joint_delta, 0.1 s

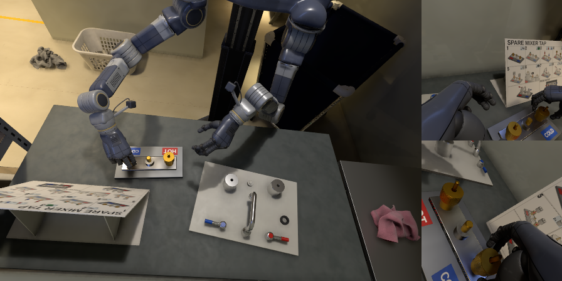R joints 51 60 -65 65 78 -70 -46, 590 -287 75, 0 0 -100, 67 74 0, 50, tips 15 14 124, 24 79 126, 7 78 125, -10 41 66, -21 40 59. L joints 1 30 -24 108 23 -78 55, 512 -42 212, 6 -72 -69, -100 -9 0, 57, tips 15 -11 124, 24 -82 125, 6 -83 126, -10 -40 66, -21 -39 60. Torso joints 628. Base. Camera 884 13 828, -52 -2 -85, -23 96 12

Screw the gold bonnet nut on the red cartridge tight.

R500500500500500500500492t500504500i500494500m500495500r500500500l500500500 L500500500500500500500501t500500500i500500500r500500500l500500500 B500500500
